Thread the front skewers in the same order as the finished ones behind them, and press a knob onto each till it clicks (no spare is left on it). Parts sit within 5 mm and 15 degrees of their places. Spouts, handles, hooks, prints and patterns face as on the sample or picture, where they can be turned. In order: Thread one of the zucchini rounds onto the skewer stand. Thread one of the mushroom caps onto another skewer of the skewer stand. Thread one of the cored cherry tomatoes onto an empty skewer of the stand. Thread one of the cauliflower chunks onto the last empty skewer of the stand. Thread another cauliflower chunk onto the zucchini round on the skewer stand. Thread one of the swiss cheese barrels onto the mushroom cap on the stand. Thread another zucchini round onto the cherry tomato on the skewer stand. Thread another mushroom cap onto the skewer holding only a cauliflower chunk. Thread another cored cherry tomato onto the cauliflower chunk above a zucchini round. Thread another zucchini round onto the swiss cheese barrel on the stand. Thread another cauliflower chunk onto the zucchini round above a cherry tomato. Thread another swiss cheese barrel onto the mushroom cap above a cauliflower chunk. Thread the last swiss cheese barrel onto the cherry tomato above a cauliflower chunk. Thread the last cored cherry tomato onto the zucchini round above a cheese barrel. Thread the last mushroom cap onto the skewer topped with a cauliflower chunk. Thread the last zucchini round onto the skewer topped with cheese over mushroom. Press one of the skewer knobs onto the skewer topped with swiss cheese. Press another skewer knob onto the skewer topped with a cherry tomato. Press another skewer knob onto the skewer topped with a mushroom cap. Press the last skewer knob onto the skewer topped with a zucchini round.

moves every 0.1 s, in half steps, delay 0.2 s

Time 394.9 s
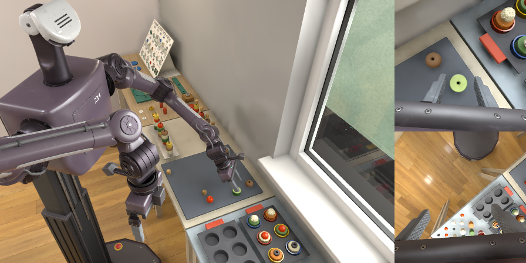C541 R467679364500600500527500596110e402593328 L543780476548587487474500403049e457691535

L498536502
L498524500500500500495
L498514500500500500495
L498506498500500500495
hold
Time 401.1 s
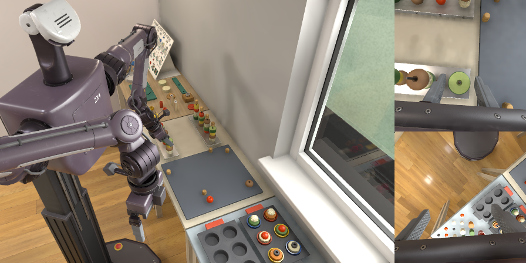C541 R467679364500600500527500596110e402593328 L463773541546587519539500408050e441644563

hold
hold
L497474497
L498446490500500500481
L498428474500504500500
L500428453502508500500
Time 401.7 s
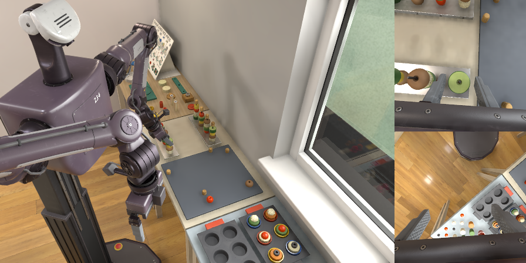C541 R467679364500600500527500596110e402593328 L463771541546587519539500408050e442642563

L501458428502512500500
L501498410500516500500
L501530408500516498500
L501552418500514498500
L501568430500512500500
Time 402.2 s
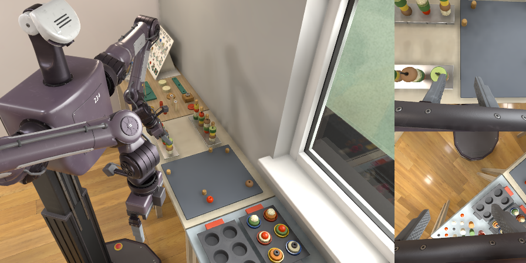C541 R467679363500600500527500596110e402593328 L463758526547587516530501405050e444637562

L500576441500512500500
L499568455498508500500
L498552470498504500500
L497526484
L497506497
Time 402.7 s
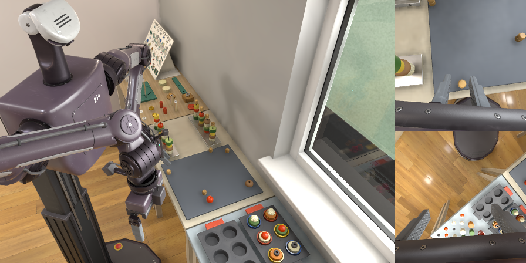C541 R467679364500600500527500596110e402593328 L464776508549587510520500402031e432666561

L498500500
hold
L498502500
L498518502
L497536503
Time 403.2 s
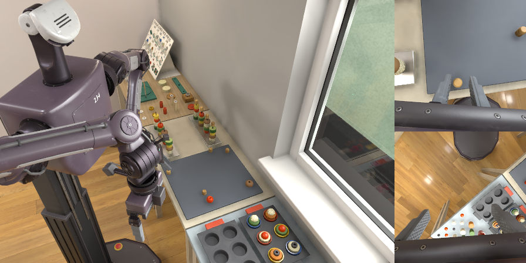C541 R467679364500600500527500596110e402593328 L464780506549587509519500402031e431670560

L496540501
L496532499500500500469
L498520500
L498510500
hold
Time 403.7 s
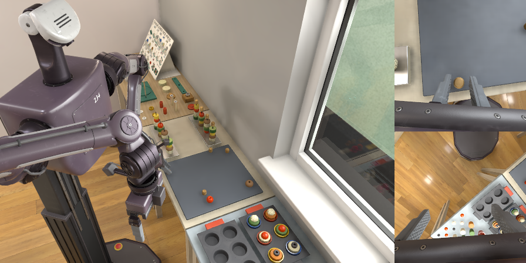C541 R467679364500600500527500596110e402593328 L464788507549587510519500402031e429675558

L498500498
hold
hold
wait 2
L494476511
L492448522
